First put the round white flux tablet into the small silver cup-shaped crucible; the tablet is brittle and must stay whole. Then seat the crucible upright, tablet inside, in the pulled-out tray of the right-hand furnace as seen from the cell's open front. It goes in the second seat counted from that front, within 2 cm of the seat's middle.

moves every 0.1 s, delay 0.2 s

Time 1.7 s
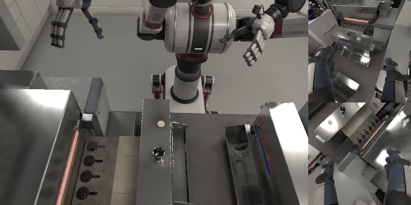C553 R440616402502589455432468434126t500425645i523574647m500574647r477574647e506602449 L572640419428555458462519591126t500576645i523426647m500426647r477426647e683642460

hold
Ri500503499r500503499
Ri500511495r500511495
Ri500517491r500517491
Ri500519489r500519489
Ri500516489r500516489
Ri500512491r500512491
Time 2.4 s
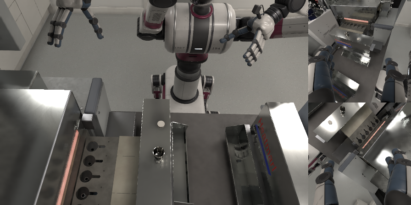C553 R440616402502589455432468434126t500425645i523589639m500574647r477589639e506602449 L572640419428555458462519590126t500576645i523426647m500426647r477426647e683642460

Ri500508493r500508493
Ri500505496r500505496
hold
R500501499
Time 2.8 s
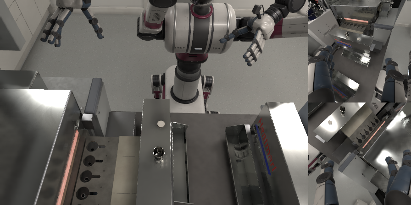C553 R440616402502589455432468434126t500424645i523602629m500574647r477602629e506602449 L572640419428555458462519590126t500576645i523426647m500426647r477426647e683642460

R499503496499499500500
R498506491498498500500
R497511484498496499500e496499500
R497516477497495499500e494498500
R497519471495494499500e494499500
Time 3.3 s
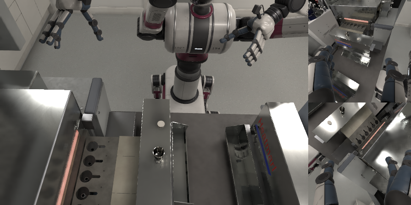C553 R440618399503589454433467433126t500424645i523603629m500574647r477603629e505602449 L572640419428555458462519590126t500576645i523426647m500426647r477426647e683642460

R499523466493493498500e493500499
R502528460492492497500e492500499
R506531456491492497500e492500499
R512533453490493497500e492499499
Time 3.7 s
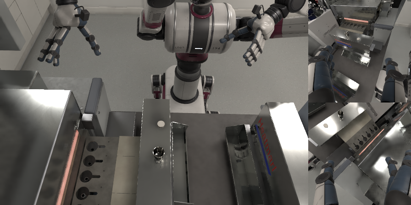C553 R439627386510585448439464430126t500424645i523603629m500574647r477603629e501602448 L572640419428555458462519591126t500576645i523426647m500426647r477426647e683642460

R519534450488493496500e492499500
R526536449488493494500e490499500
R534536449488494493500e490500499
R542534451488496493500e490499500
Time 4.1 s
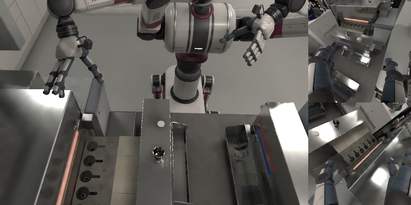C553 R445641365521575438445457429126t500424645i523603629m500574647r477603629e497602447 L572640419428555458462519591126t500576645i523426647m500426647r477426647e683642460

R550531454489497493500e490498502
R556527459490498492500e489498502
R561524465491499491500e490498502
R563520470492502490500e490498502
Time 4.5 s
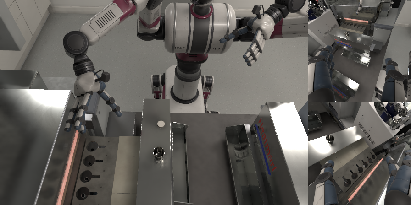C553 R464654345533562429444452432126t500424645i523603629m500574647r477603629e492601447 L572640419428555458462519590126t500576645i523426647m500426647r477426647e683642460

R560516474494507490500e489498503
R551513480497513489500e487499503
R537512486501518489500e487499502
R523512491504521489500e487499502
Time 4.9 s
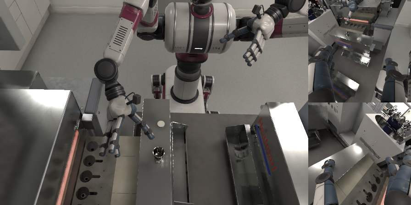C553 R489662332536550421434454441126t500424645i523603629m500574647r477603629e488601448 L572640419428555458462519591126t500576645i523426647m500426647r477426647e683642459

R513511497506522490500e488500501
R506514503508522491500e489501500
R502513507509522492500e490500501
R501513511509520493500
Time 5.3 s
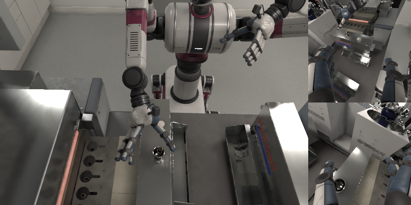C553 R498667329519551416413469462126t500424645i523603629m500574647r477603629e483601448 L572640419428555458462519591126t500576645i523426647m500426647r477426647e683642459

R500511514509518494500
R501511514509515495500e488502500
R500510514508513496500e489502500
R500508513507511497500e492501500
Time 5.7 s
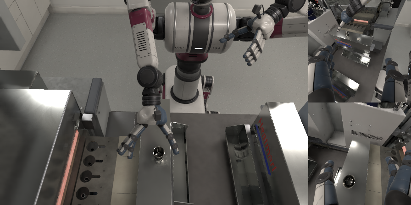C553 R498672334501561421403482486126t500424645i523603629m500574647r477603629e480601449 L572640419428555458462519590126t500576645i523426647m500426647r477426647e683642460

R501504511505508498500e495500500
R501503509504506499500e496501500
R500503505
R500502501501501500500
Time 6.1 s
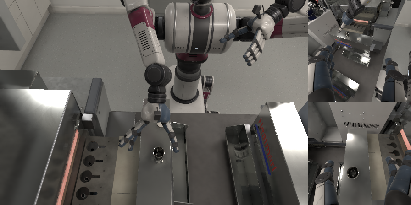C553 R498675339492567427401487499126t500424645i523603629m500574647r477603629e478601449 L572640419428555458462519590126t500576645i523426647m500426647r477426647e683642460

hold
hold
hold
hold
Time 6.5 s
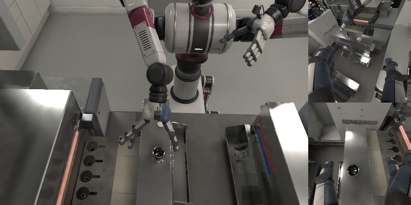C553 R498676340491569428401487501126t500424645i523603629m500574647r477603629e478601449 L572640419428555458462519590126t500576645i523426647m500426647r477426647e683642459

hold
R501499504502501499500t500503500m500497500
R502500508505501499500t500512500m500489500
R503500513508500499500t500512500m500488500
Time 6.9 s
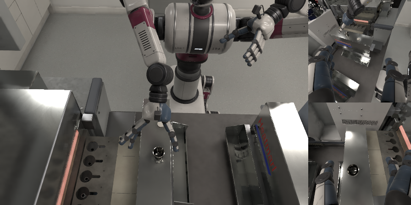C553 R498676340491569428401487501126t500425645i523603629m500574647r477603629e477601449 L572640419428555458462519591126t500576645i523426647m500426647r477426647e683642459

R503500516509500498500t500510499m500489499
R504500517510501498500t500508499m500490499
R505501518511501498500t500506500m500489500
R505502518511501498500t500506500m500488500
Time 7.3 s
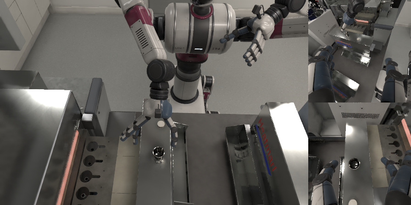C553 R499676346492577436401490500104t500437645i523603629m500559647r477603629e471602450 L572640419428555458462519591126t500576645i523426647m500426647r477426647e683642459

R504503518510501498500t500506500m500487497
R504503518510501498500t500508500m500488493
R504504518511501498500t500508500m500486486
R504505517511501498500t500509499m500489487
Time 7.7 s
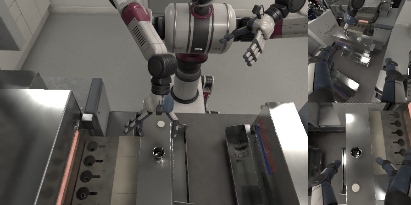C553 R501677354493585448400492501082t500444645i523603629m500544645r477603629e467603450 L572640419428555458462519591126t500576645i523426647m500426647r477426647e683642459

R504506517510501498500t500509496m500497493
R504507518510501499500t500510493m500498497
R504508519511501499500t500509490e491507494
R504511518511501498500t500512487m500498499e489509492
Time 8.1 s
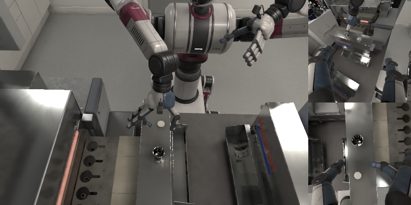C553 R503679362495592462400495501060t500454643i523603629m500532632r477603629e465605449 L572640419428555458462519591126t500576645i523426647m500426647r477426647e683642459

R504513517510501498500t500510496i500498502m500494498r500498502e489511491
R504517516510501498500t500498501i500499500m500499500r500499500e489513489
R503520514510501498500t500499498i500500499r500500499e491513489
R502522511509501498500t500500495i500501499r500501499
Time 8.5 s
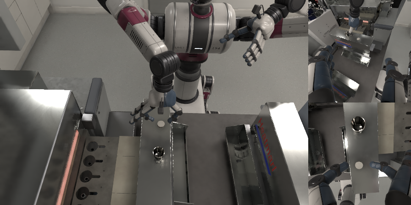C553 R505684370496597476400497502043t500468633i523602630m500528630r477602629e460609445 L572640419428555458462519591126t500576645i523426647m500426647r477426647e683642460

R502522507506500499500t500503496
R501517503504500500500t500504500i500499501m500492497r500499501
R500513502t500501500i500500501m500501500r500500501
R500507501501500499500
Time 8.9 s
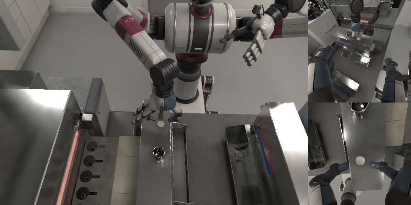C553 R506693374498599487400499503044t500467629i523603629m500529631r477603629e460613441 L572640419428555458462519591126t500576645i523426647m500426647r477426647e683642459

hold
R500500499500500500500t500500499
hold
hold
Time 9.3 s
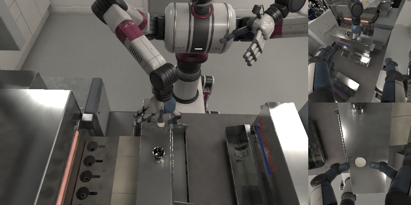C553 R506696374499599488400499503044t500468630i523603629m500530631r477603629e459614441 L572640419428555458462519591126t500576645i523426647m500426647r477426647e683642459

R500501501
R499503502
R499505503
R499505503
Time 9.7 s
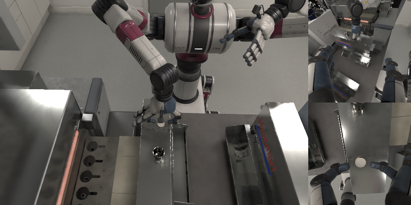C553 R506696374499599488400499503044t500469629i523603629m500530631r477603629e459614441 L572640419428555458462519591126t500576645i523426647m500426647r477426647e683642459

R498505503
R498505502
R499505501
R500506500
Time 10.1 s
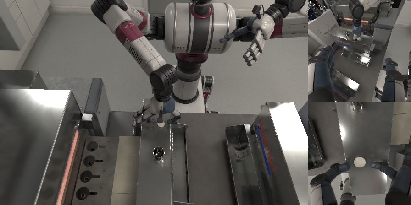C553 R505698376499599488400499503044t500469629i523603629m500530631r477603629e458614441 L572640419428555458462519591126t500576645i523426647m500426647r477426647e683642459

R501506500
R500506500
R500506500
R500506500
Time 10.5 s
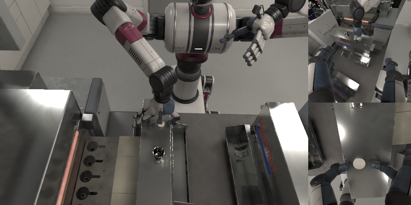C553 R505701376499599488400499503044t500469629i523603629m500530631r477603629e459615440 L572640419428555458462519591126t500576645i523426647m500426647r477426647e683642459

R500500500
Rt500499501
Rm500500501
hold
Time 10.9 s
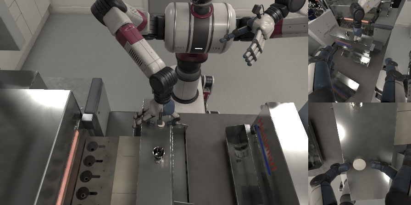C553 R505701376499599488400499503044t500469628i523603629m500530630r477603629e459615440 L572640419428555458462519591126t500576645i523426647m500426647r477426647e683642459

hold
hold
Rt500506500m500495500
hold
Rm500495500
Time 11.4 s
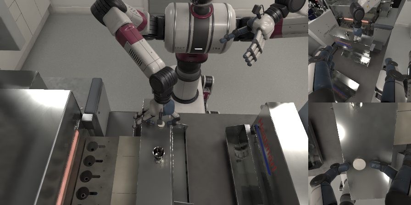C553 R505701376499599488400499503042t500469629i523603629m500529630r477603629e458615440 L572640419428555458462519591126t500576645i523426647m500426647r477426647e683642459

Rt500504500m500495500
Rm500495500
Rm500495500
Rt500503500m500495500
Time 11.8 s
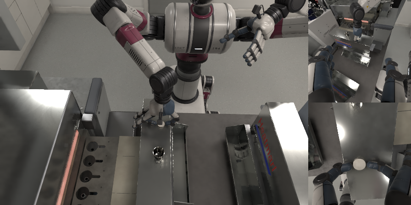C553 R505701376499599488400499503030t500475629i523603629m500523630r477603629e458615440 L572640419428555458462519591126t500576645i523426647m500426647r477426647e683642459

Rt500503500m500495500
Rt500499500m500499500
Rt500501499i500496503m500496498r500496503
Ri500494505r500494505
R500500500t500503499i500494505m500495498r500494505
R500498500i500494505m500496499r500494505
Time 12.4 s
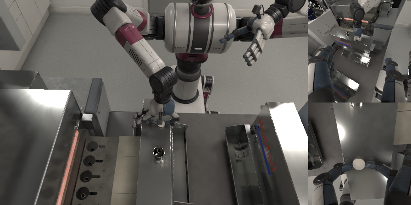C553 R505701376499599488400499503026t500475629i523600631m500519630r477600631e458615440 L572640419428555458462519591126t500576645i523426647m500426647r477426647e683642459

R500495500i500494505m500497499r500494505
R500489498499501500500i500494504r500494504
R499480495499503500500i500497502r500497502
R499474486498507501500t500502499
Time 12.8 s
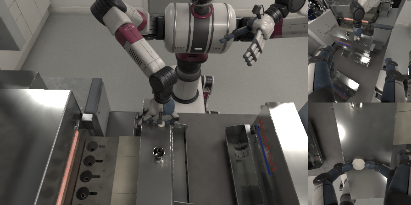C553 R505700376499599488400499503025t500476629i523593637m500519630r477593637e458614441 L572640419428555458462519591126t500576645i523426647m500426647r477426647e683642459

R498472473496511501500
R497475461495513501500
R496483453495514501500
R496493452495514501500
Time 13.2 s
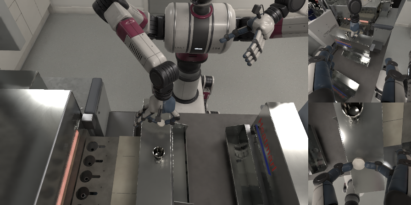C553 R504689367496599484401499515025t500476629i523591638m500519630r477591638e463613439 L572640419428555458462519590126t500576645i523426647m500426647r477426647e683642460

R496501455495512501500e525514479
R496506463496509501500t500503499i500499501m500496499r500499501
R497509473497505501500i500498501r500498501
R498509483498503501500t500504499i500497502m500495498r500497502
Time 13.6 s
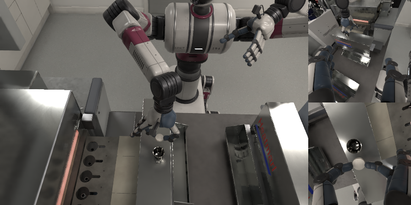C553 R502686348492598479406499533025t500476629i523591638m500519630r477591638e473619430 L572640419428555458462519590126t500576645i523426647m500426647r477426647e683642460

R499505492t500503499
Rm500496498
hold
Ri500501499m500496499r500501499
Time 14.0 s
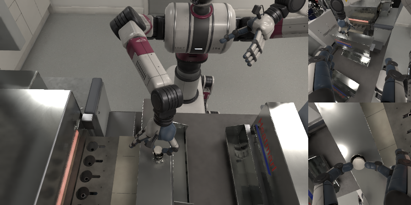C553 R502689342490597478407499537025t500476629i523589640m500519631r477589640e476622427 L572640419428555458462519590126t500576645i523426647m500426647r477426647e683642460

Ri500502499r500502499
R501502500
R501504499
R501507499i500501499m500496498r500501499
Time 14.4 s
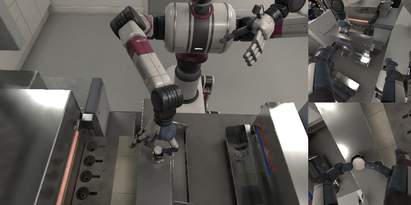C553 R502689342490597478407499537025t500476629i523590639m500519631r477590639e476622427 L572640419428555458462519591126t500576645i523426647m500426647r477426647e683642460

R501507500
R500504500
R500501500
hold
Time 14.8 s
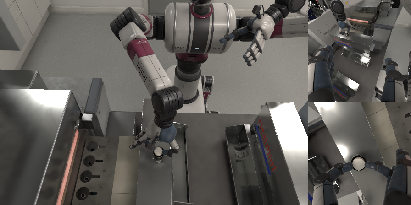C553 R502691342490597478407499537025t500476629i523591638m500519631r477591638e476623426 L572640419428555458462519591126t500576645i523426647m500426647r477426647e683642460

hold
hold
Rt500501500m500498499
Rt500501500m500499500
Rt500499500m500501500
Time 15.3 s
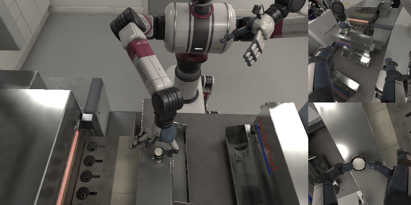C553 R502692342490597478407499537025t500476629i523591638m500519631r477591638e476623426 L572640419428555458462519591126t500576645i523426647m500426647r477426647e683642460

Rt500497500m500503500
Rt500495500m500504500
Rt500493500i500503498m500508500r500503498
Rt500491502i500507495m500511501r500507495
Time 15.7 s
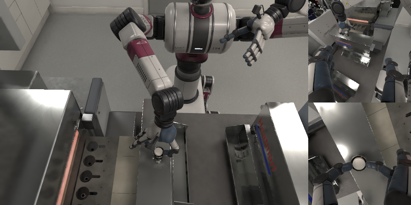C553 R502692342490597478407499537030t500474629i523591638m500522631r477591638e476623426 L572640419428555458462519591126t500576645i523426647m500426647r477426647e683642460

Rt500493501i500508494r500508494
Rt500496501i500507494r500507494
Ri500505496r500505496
R500500500498500501500
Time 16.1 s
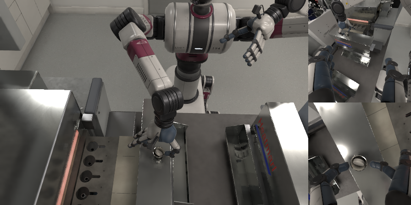C553 R502692342490597478407499537048t500466630i523599632m500532632r477599632e476623426 L572640419428555458462519591126t500576645i523426647m500426647r477426647e683642460

R500501500495501503500
R500501500492502505500i500500499r500500499
R500502500489502508500
R501502500488502509500i500501499r500501499
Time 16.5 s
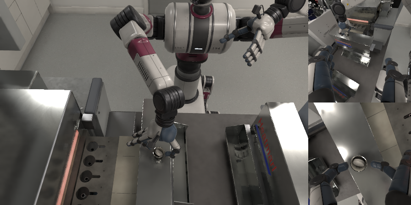C553 R502692342486595472408497538050t500465631i523602630m500533632r477602630e476621428 L572640419428555458462519591126t500576645i523426647m500426647r477426647e683642460

R501503500488502509500i500502498r500502498
R500504500488502509500
R500505500487503509500i500504496r500504496e528487510
R500505500488503508500i500503497r500503497e530489510
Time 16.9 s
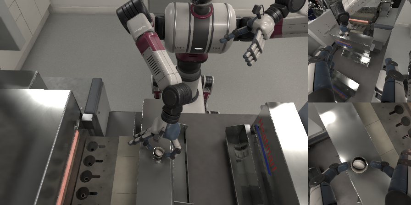C553 R502693341473586456409492542049t500465631i523599632m500533632r477599632e483614432 L572640419428555458462519591126t500576645i523426647m500426647r477426647e683642460

R501504501491502507500i500503498r500503498
R500503500494501504500
R500501500497500502500i500504497r500504497
Ri500502498r500502498
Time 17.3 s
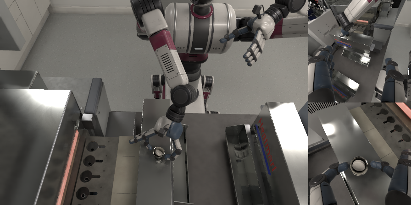C553 R502695341464576446412490546049t500465631i523600631m500533632r477600631e493611435 L572640419428555458462519591126t500576645i523426647m500426647r477426647e683642459

hold
Ri500501499r500501499
Rt500503498i500502498m500497498r500502498
Rt500505498m500495498
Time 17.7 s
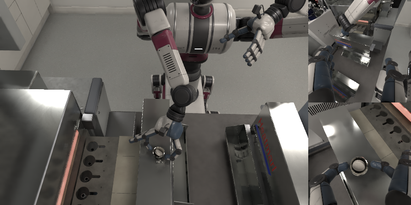C553 R501694341463575445412490546049t500466631i523601631m500533632r477601631e494611436 L572640419428555458462519591126t500576645i523426647m500426647r477426647e683642459

Rm500496499
Rm500495500
Rt500506500m500495500
Rt500506500m500495500
Rt500501500m500498500
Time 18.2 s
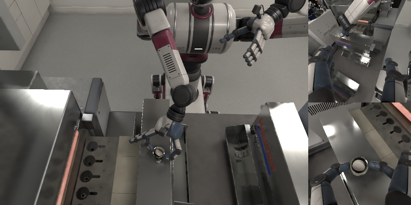C553 R502695341463575445412490546039t500470629i523600631m500527630r477600631e494611435 L572640419428555458462519591126t500576645i523426647m500426647r477426647e683642459

Rt500500499i500501499m500497498r500501499
Rt500500499i500499501m500496498r500499501
Rt500502499i500497502m500495498r500497502
Ri500497502m500496499r500497502
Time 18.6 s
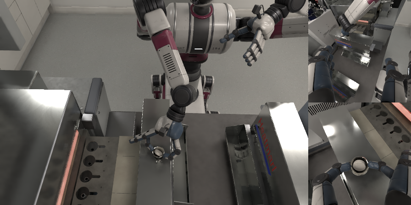C553 R501695341463575445412490546036t500472629i523600632m500525630r477600632e494611435 L572640419428555458462519591126t500576645i523426647m500426647r477426647e683642459

R500497500i500497502r500497502
R500492500500501500500i500494504r500494504
R497487500500504500500i500494504r500494504
R492484500500509500500i500494504r500494504
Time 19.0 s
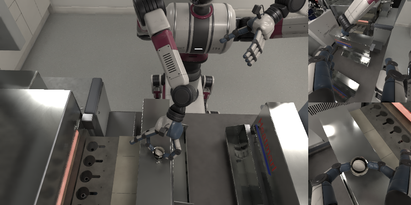C553 R501694341463575445412490546035t500472629i523596635m500525630r477596635e494611436 L572640419428555458462519591126t500576645i523426647m500426647r477426647e683642459

R482483500501514501500
R473485500501517501500
R466489500501519501500
R463492501501520501500
